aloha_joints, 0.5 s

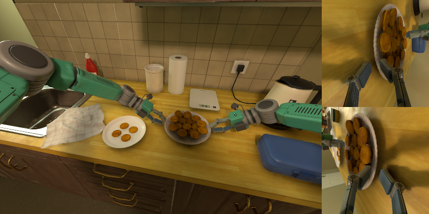R joints 90 35 62 75 -19 -44 -1, 600 -148 25, 2 79 -61, -3 -61 -79, 19. L joints 101 22 38 73 15 -43 -22, 601 101 24, -1 -79 -61, -2 -61 79, 19. Torso joints 382. Base. Camera 131 15 489, 77 15 -62, 19 -98 0
[1.756, 0.379, 0.672, 1.267, 0.257, -0.748, -0.390, 0.16, 1.574, 0.619, 1.079, 1.307, -0.332, -0.768, -0.021, 0.16, 0.382, 0.000, 0.000, 0.000]

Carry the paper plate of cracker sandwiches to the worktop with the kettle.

[1.927, 0.450, 0.632, 1.415, 0.245, -0.757, -0.329, 0.53, 1.724, 0.711, 1.042, 1.440, -0.344, -0.798, 0.063, 0.71, 0.383, 0.000, 0.000, 0.000]
